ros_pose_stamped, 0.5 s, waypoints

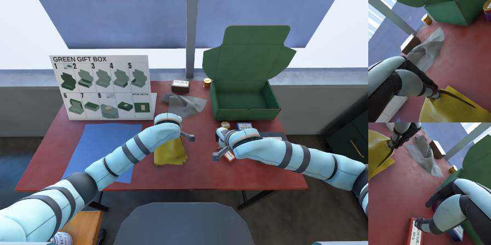R 384 -134 907, 0 0 -100, 98 18 0, 15, tips 13 20 104, 12 59 105, 5 36 62. L 459 24 879, 0 -1 -100, -99 12 0, 0, tips 11 -33 106, 14 -44 106, 5 -38 53. Base. Head 0 52. Camera 87 -1 1464, 58 0 -81, 0 -100 0
right_pose: {position: {x: 0.3839, y: -0.1340, z: 0.9072}, orientation: {x: -0.639, y: -0.769, z: -0.003, w: 0.000}}
right_gripper: {position: 0.0153}
right_thumb: {thumb_x: 0.0129, thumb_y: 0.0198, thumb_z: 0.1040}
right_index: {index_x: 0.0124, index_y: 0.0592, index_z: 0.1054}
right_middle: {middle_x: 0.0054, middle_y: 0.0363, middle_z: 0.0621}
left_pose: {position: {x: 0.4589, y: 0.0242, z: 0.8792}, orientation: {x: 0.662, y: -0.749, z: 0.004, w: 0.001}}
left_gripper: {position: 0.0000}
left_thumb: {thumb_x: 0.0113, thumb_y: -0.0331, thumb_z: 0.1060}
left_index: {index_x: 0.0142, index_y: -0.0443, index_z: 0.1057}
left_middle: {middle_x: 0.0053, middle_y: -0.0381, middle_z: 0.0526}
base: {forward: 0.0000, left: 0.0000, turn_left: 0.000}
head: {pan: -0.002, tilt: 0.909}

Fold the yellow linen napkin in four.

right_pose: {position: {x: 0.3837, y: -0.1341, z: 0.9071}, orientation: {x: -0.639, y: -0.769, z: -0.003, w: 0.000}}
right_gripper: {position: 0.0156}
right_index: {index_x: 0.0124, index_y: 0.0589, index_z: 0.1054}
right_middle: {middle_x: 0.0054, middle_y: 0.0363, middle_z: 0.0614}
left_pose: {position: {x: 0.4609, y: 0.0729, z: 0.9171}, orientation: {x: 0.660, y: -0.752, z: 0.002, w: 0.000}}
left_thumb: {thumb_x: 0.0141, thumb_y: -0.0485, thumb_z: 0.1019}
left_index: {index_x: 0.0163, index_y: -0.0322, index_z: 0.1017}
left_middle: {middle_x: 0.0054, middle_y: -0.0376, middle_z: 0.0527}
base: {forward: -0.0002, left: -0.0002, turn_left: 0.000}
